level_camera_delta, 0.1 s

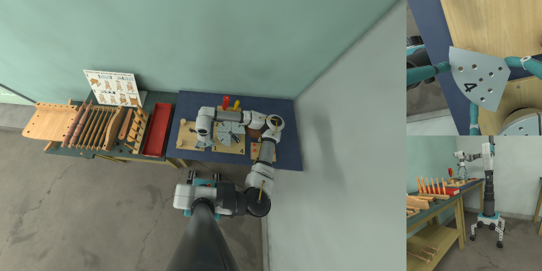R 3 920 295, 2 100 -2, 76 0 65, 93, tips 0 -48 199, 54 30 199, -42 24 200. Base. Camera 1851, 0 93 36, 100 0 0

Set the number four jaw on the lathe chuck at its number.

R553458504500488500485t500513499i474485498m519497497 B500500500
